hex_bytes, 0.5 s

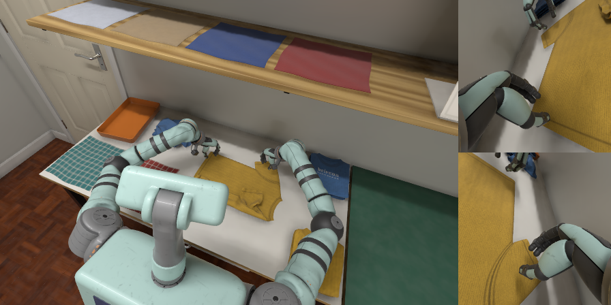R 205 788 658, 0 100 0, -50 0 87, 28, tips 12 19 105, 18 59 105, 3 59 105. L -42 787 702, 0 100 0, -89 0 -47, 28, tips 13 -19 104, 17 -60 106, 3 -60 105. Base. Camera 1641, 4 74 67, 100 -5 0

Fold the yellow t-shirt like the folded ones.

70B89384C7FD7F9A8BA7880080080080080080080080080074374E8497FD808423A61800800800800800800800800800800800800
